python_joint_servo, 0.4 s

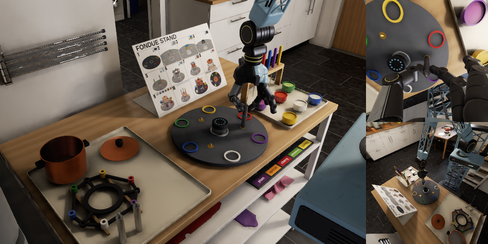R joints 33 37 7 120 -10 23 111, 556 -251 110, 1 0 -100, -63 -78 0, 11, tips 0 -19 175, 30 95 177, 0 15 176, -30 95 176. Torso joints 644. Camera 71 637 727, 55 -61 -57, -74 -67 0
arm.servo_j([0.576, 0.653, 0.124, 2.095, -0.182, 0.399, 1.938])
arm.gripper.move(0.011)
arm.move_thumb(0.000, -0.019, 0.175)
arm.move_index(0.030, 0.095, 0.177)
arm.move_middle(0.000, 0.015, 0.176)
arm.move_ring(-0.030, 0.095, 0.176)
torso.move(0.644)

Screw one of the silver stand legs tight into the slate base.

arm.servo_j([0.390, 0.650, -0.099, 2.103, 0.146, 0.393, 2.576])
arm.gripper.move(0.000)
arm.move_thumb(0.000, 0.003, 0.165)
arm.move_middle(0.000, -0.016, 0.160)
